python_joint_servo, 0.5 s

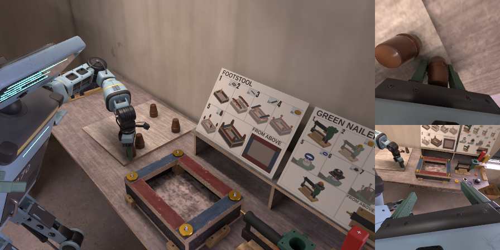R joints 58 78 40 134 -55 90 -3, 293 -303 464, 59 59 -56, 80 -53 28, 110. L joints 127 77 -124 129 -104 70 61, 358 354 33, 1 0 -100, 11 -99 0, 47. Torso joints 401. Base. Camera 725 -757 923, -7 84 -54, 100 8 -1
right.servo_j([1.020, 1.361, 0.690, 2.341, -0.958, 1.574, -0.046])
right.gripper.move(0.110)
left.servo_j([2.219, 1.339, -2.164, 2.255, -1.819, 1.214, 1.061])
left.gripper.move(0.047)
torso.move(0.401)
base.move(0.000, 0.000, 0.000)

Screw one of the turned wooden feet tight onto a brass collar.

left.servo_j([2.300, 1.333, -2.059, 2.262, -1.683, 1.340, 1.162])
left.gripper.move(0.037)
